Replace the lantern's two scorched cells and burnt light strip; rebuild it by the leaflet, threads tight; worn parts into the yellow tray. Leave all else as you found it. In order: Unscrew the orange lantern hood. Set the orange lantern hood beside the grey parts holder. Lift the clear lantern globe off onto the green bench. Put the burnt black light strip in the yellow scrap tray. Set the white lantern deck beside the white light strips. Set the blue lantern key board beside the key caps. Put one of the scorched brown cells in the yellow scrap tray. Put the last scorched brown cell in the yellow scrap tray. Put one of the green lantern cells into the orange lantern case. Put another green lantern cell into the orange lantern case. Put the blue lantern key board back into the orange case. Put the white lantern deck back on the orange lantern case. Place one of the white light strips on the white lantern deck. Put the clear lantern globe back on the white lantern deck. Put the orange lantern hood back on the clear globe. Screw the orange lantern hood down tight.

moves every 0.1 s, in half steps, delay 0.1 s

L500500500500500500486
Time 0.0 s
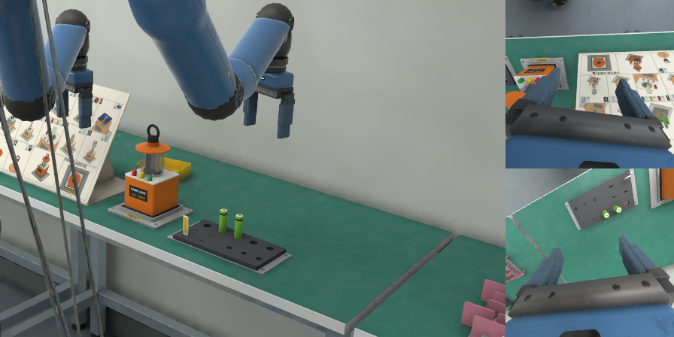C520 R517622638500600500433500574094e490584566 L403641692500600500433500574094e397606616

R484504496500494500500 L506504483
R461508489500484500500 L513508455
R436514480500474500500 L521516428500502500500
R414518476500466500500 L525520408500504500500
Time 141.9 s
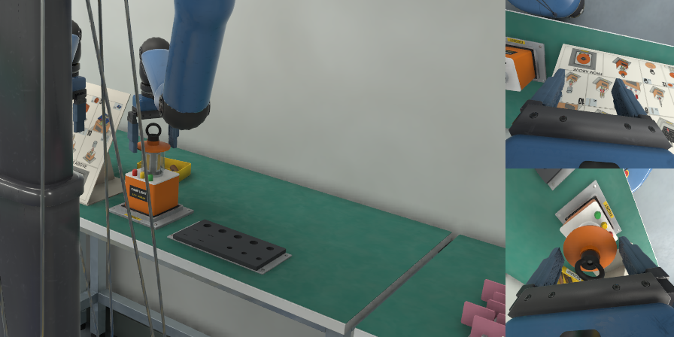C520 R452652685499600501421500439094e475602608 L396648703500600500418500557080e396612626

R500500500500390498500
R500498500500390500500
R500498500500390500500
R500500500500390498500
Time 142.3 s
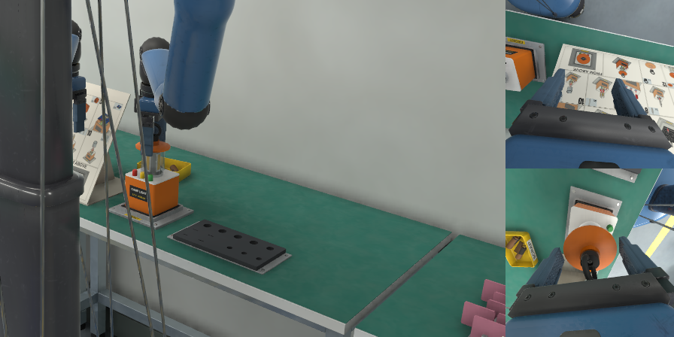C520 R452652685499600501482501402094e475602608 L396648703500600500418500557080e396612626

R500500500500390498500
R500500498500390500500
R500500498500390500500
R500500500502390498500
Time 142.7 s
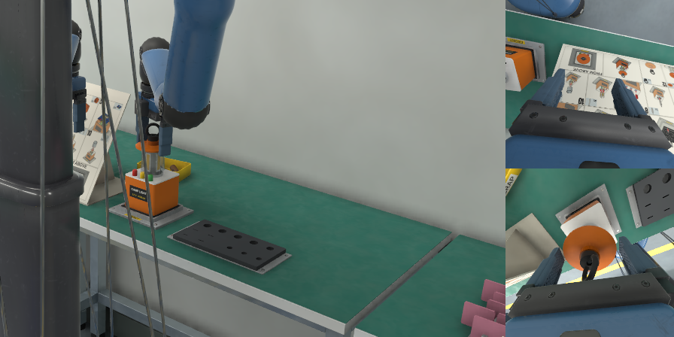C520 R452652685499600500569501427094e475602608 L396648703500600500418500557080e396612626

R500498500502388498500
R500498500500390498500
R500500500500420500500
R500500500500464500500
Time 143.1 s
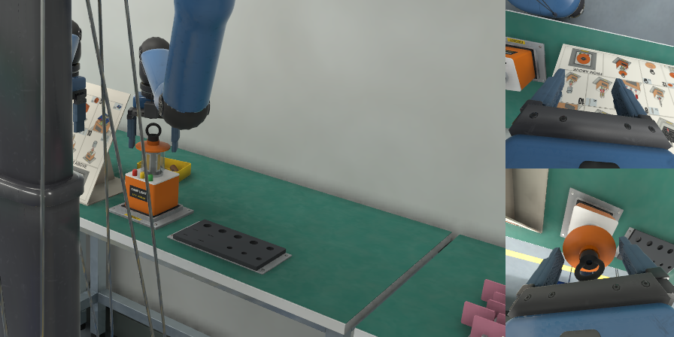C520 R452652685500600501600500500094e475602608 L396648703500600500418500557080e396612626

hold
R500498500500500500479
hold
hold
hold
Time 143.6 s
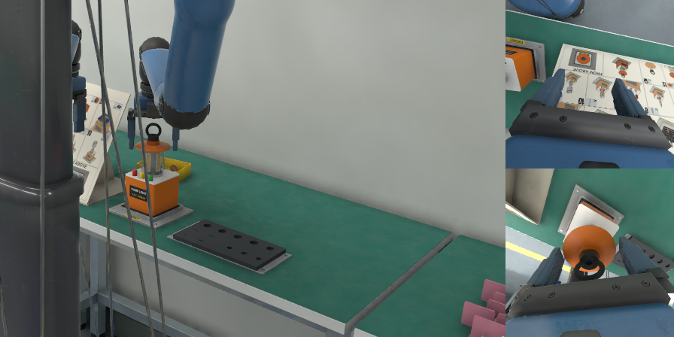C520 R452652685500600501600500508094e475602608 L396648703500600500418500557080e396612626

hold
hold
R500500498
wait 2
R500500498500546500500
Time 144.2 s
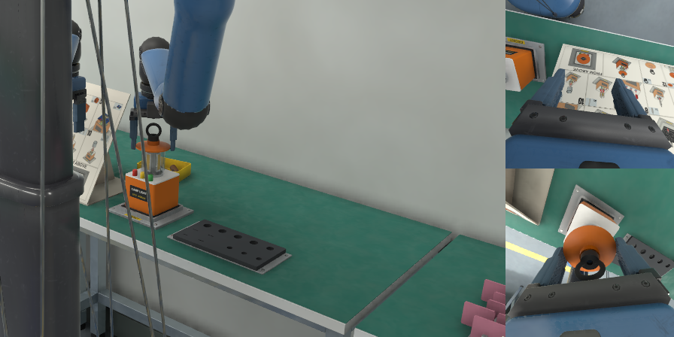C520 R452652685500600501600500508083e475602608 L396648703500600500418500557080e396612626

R500500498500592502500
R500500500500608502500
R498500500500610502500
R498500500500610502500
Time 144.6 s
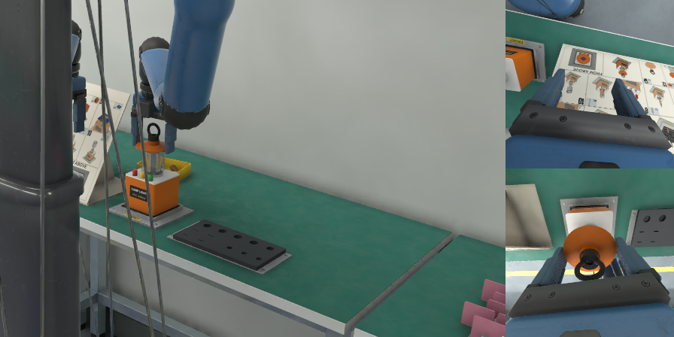C520 R452652685500600501589500455083e475602608 L396648703500600500418500557080e396612626

R498500500500610502500
R500500500500610504500
R500500500502612502500
R500500500502612502500
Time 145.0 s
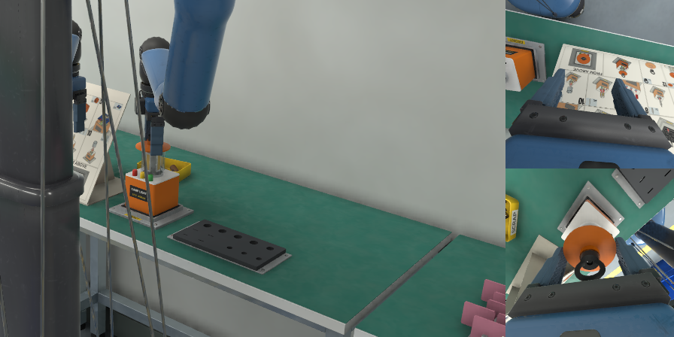C520 R452652685500600500516500401083e475602608 L396648703500600500418500557080e396612626

R500500500502610502500
R500500500502610500500
R500500500500610500500
R500500500500610500500
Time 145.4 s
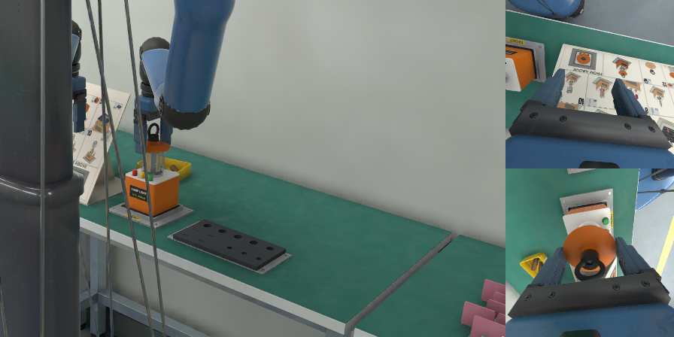C520 R452652685499600501437500422083e475602608 L396648703500600500418500557080e396612626

R500500500500610500500
R500500500502610502500
R500500500502610502500
R500500500500610502500
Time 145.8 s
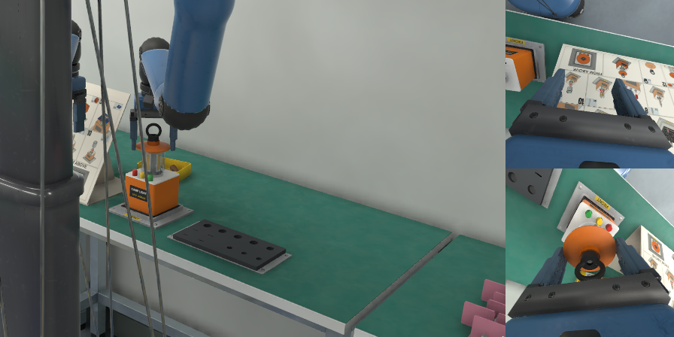C520 R452652685500600502400500495083e475603608 L396648703500600500418500557080e396612626

R500500500500610502500
R500500500500610502500
R500500500500610502500
R500500500502610502500
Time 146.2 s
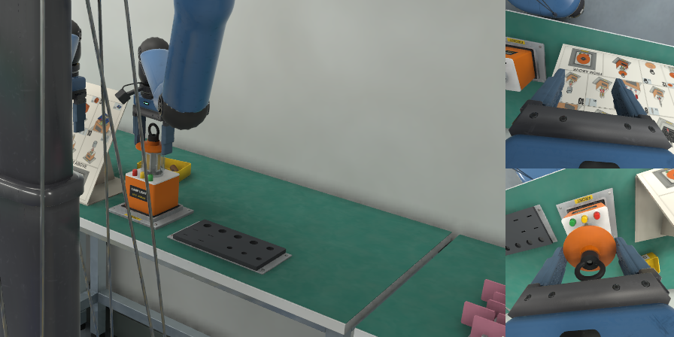C520 R452652685501600501429500570083e475602608 L396648703500600500418500557080e396612626

R500500500502610502500
R500500500502610502500
R500500500502612502500
R500500500502610502500
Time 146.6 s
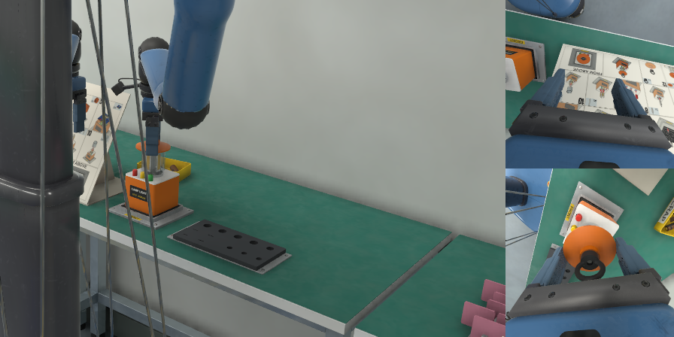C520 R452652685501600500494500600083e475602608 L396648703500600500418500557080e396612626

R500500500502610502500
R500500500502610500500
R500500500502604500511
R500500500502564500500
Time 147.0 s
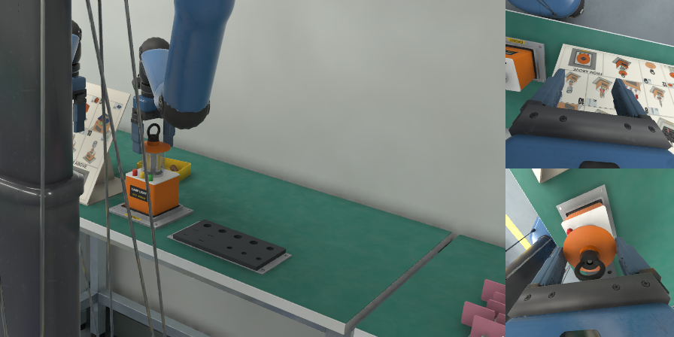C520 R452652685500600501577500564083e475602608 L396648703500600500418500557080e396612626

R500500498500522500500
hold
R500500500500492500500
R500500500502454498500
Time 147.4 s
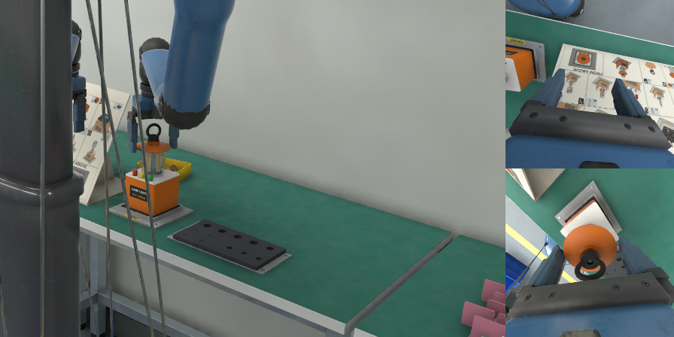C520 R452653685500600501587500549094e475602608 L396648703500600500418500557080e396612626

R500500500502412498500
R500500500500392498500
R500500500500390500500
R500498500500390500500
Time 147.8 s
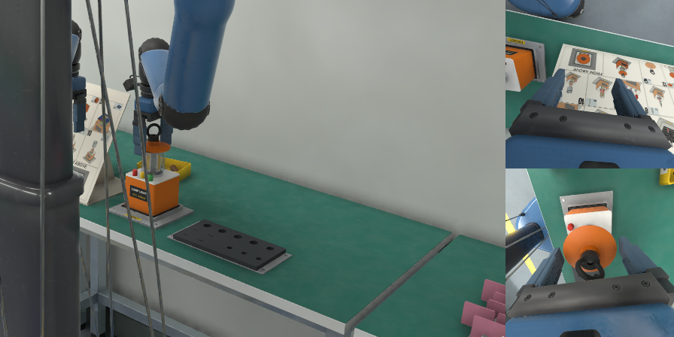C520 R452653685500600501540499592094e475602608 L396648703500600500418500557080e396612626

R500498500500390498500
R500500500500390498500
R500500500500390498500
R500500500500390498500
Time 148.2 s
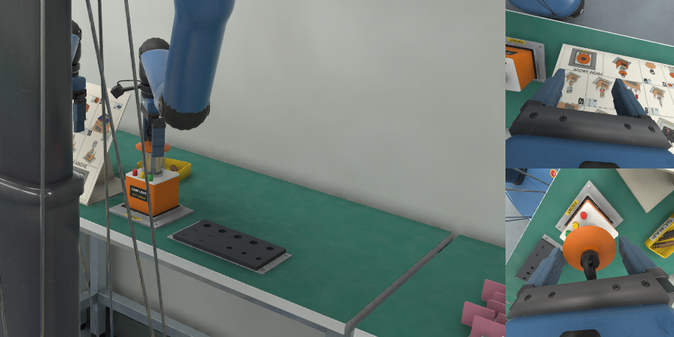C520 R452653685500600502459499591094e475602608 L396648703500600500418500557080e396612626

R500500498500390498500
R500500498500390498500
R500498500500390498500
R500498500500390500500
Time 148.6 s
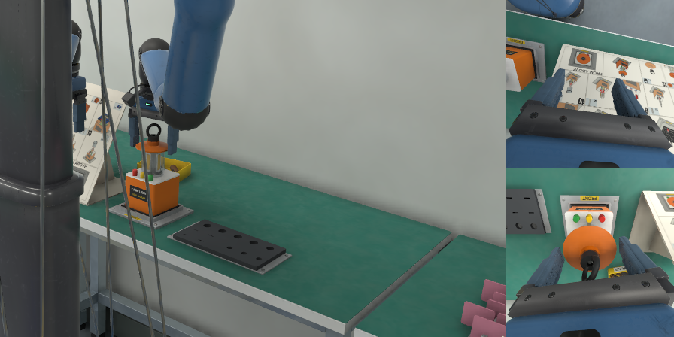C520 R452653685500600502405499530094e475603607 L396648703500600500418500557080e396612626

R500500500500390500500
R500500500500390498500
R500500500500390498500
R500500500500390498500
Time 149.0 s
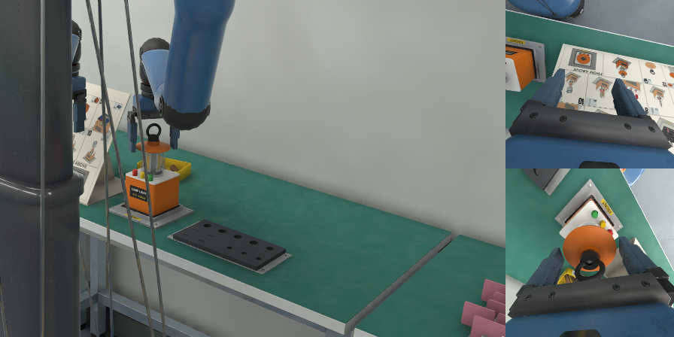C520 R452653685499600502409500459094e475603608 L396648703500600500418500557080e396612626

R500500500500390498500
R500498500500390498500
R500498498500390498500
R500500500500390498500
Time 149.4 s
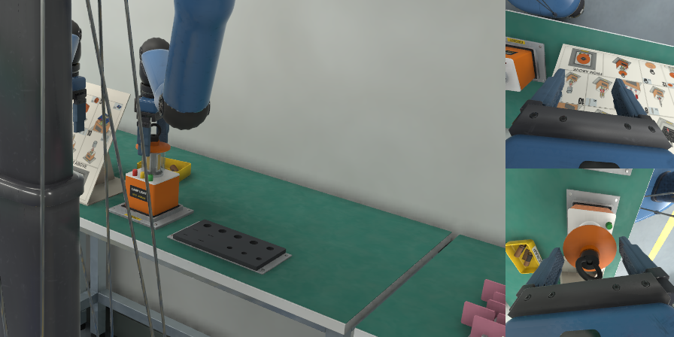C520 R452653685499600501469501405094e475602608 L396648703500600500418500557080e396612626

R500500500500390500500
R500500500500388500500
R500500500500390498500
R500500500500390498500
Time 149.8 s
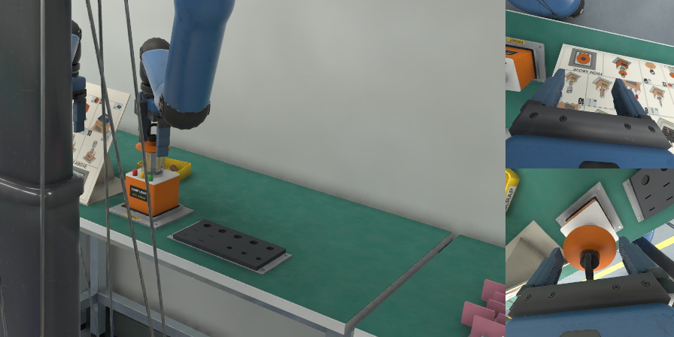C520 R452653685499600501559501420094e475602608 L396648703500600500418500557080e396612626

R500498498500390500500
R500498498500390500500
R500500500502398498500
R500500500502436498500
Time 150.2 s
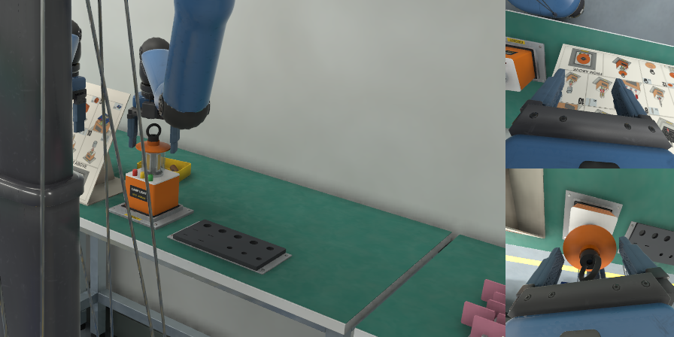C520 R452653685500600500598500480094e475602608 L396648703500600500418500557080e396612626

R500500500500478500500
hold
R500500500500500500479
hold
hold
